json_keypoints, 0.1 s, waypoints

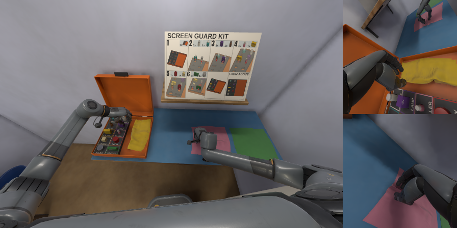R 468 -205 32, 0 -2 -100, 99 -12 0, 19, tips 17 30 123, 25 65 125, 6 66 124, -14 67 121. L 577 242 135, 8 -5 -100, -45 89 -8, 22, tips 17 -27 124, 25 -66 124, 6 -66 125, -14 -66 121. Base. Head -5 50. Camera 127 -7 717, 64 -6 -77, -9 -100 0
{"right": {"points": [468.9, -202.1, 151.6, 449.0, -202.4, 31.6, 488.0, -207.2, 31.6], "thumb": [16.9, 29.6, 122.7], "index": [25.2, 65.3, 124.8], "middle": [5.6, 65.5, 124.1], "ring": [-14.3, 66.8, 121.3]}, "left": {"points": [566.8, 248.2, 254.3, 567.3, 261.2, 133.2, 586.5, 223.5, 136.6], "thumb": [16.5, -27.2, 123.7], "index": [25.3, -66.3, 124.4], "middle": [5.6, -66.0, 124.7], "ring": [-14.3, -66.4, 120.8]}, "base": [0.0, 0.0, 0.000], "head": [-0.087, 0.874]}

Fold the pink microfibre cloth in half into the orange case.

{"right": {"points": [469.0, -202.9, 143.5, 448.0, -201.9, 23.5, 489.2, -207.6, 23.5], "thumb": [16.5, 27.5, 123.6], "index": [25.1, 65.7, 125.2], "middle": [5.6, 65.7, 124.9], "ring": [-13.9, 67.4, 121.3]}, "left": {"points": [567.0, 248.9, 253.9, 567.3, 261.3, 132.7, 586.7, 224.0, 136.3], "thumb": [16.6, -26.4, 123.6], "index": [25.1, -65.5, 124.4], "ring": [-14.2, -66.0, 121.0]}, "base": [0.0, 0.0, -0.001], "head": [-0.085, 0.873]}
